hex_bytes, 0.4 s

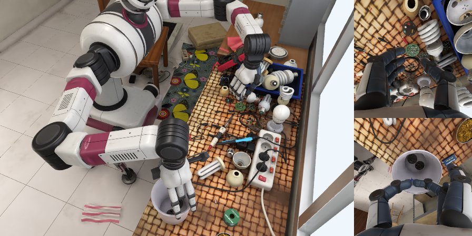R -9 701 334, 0 100 0, 42 0 -91, 1, tips 0 -12 129, 23 77 145, 0 7 130, -23 78 145. L 271 754 766, 0 100 1, 90 0 44, 34, tips 0 27 145, 23 -25 146, 0 -25 146, -23 -25 146. Camera 844, 0 76 64, 100 0 0

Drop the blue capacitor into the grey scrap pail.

7BE83D86B80D80875DFFF8008008008008008008008008008008008007E57F486F800800800BA6800800800800800800800800800800800800
